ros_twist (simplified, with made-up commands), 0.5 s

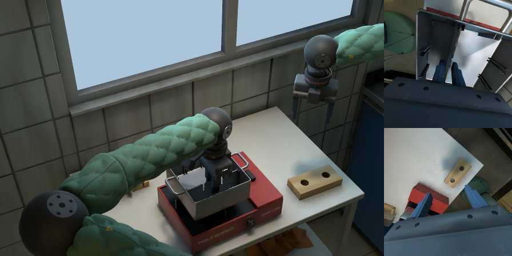R 705 -69 1063, 0 0 -100, -61 -79 0, 80. L 645 250 965, 0 0 -100, 99 14 0, 18. Camera -254 630 1985, 72 -26 -64, -35 -94 -1

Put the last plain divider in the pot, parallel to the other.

right_twist: {linear: {x: -0.001, y: -0.001, z: 0.001}, angular: {x: 0.00, y: 0.00, z: 0.00}}
right_gripper: {position: 0.080}
left_twist: {linear: {x: 0.037, y: 0.035, z: 0.144}, angular: {x: -0.01, y: 0.00, z: -0.25}}
left_gripper: {position: 0.018}
